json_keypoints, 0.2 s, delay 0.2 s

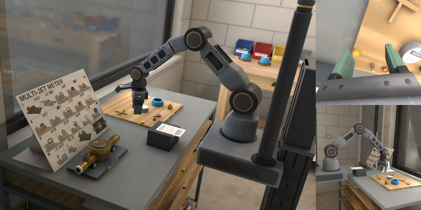R 565 -52 71, 0 0 -100, 53 -85 0, 66. Base. Camera -25 1240 694, 32 -87 -38, -92 -39 10
{"arm": {"points": [565.6, -52.6, 190.9, 542.6, -15.7, 71.1, 587.8, -88.8, 70.7]}, "base": [0.0, 0.0, 0.000]}

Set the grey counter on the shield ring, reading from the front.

{"arm": {"points": [574.0, -148.6, 184.4, 551.7, -111.3, 64.6, 595.6, -185.2, 64.2]}}
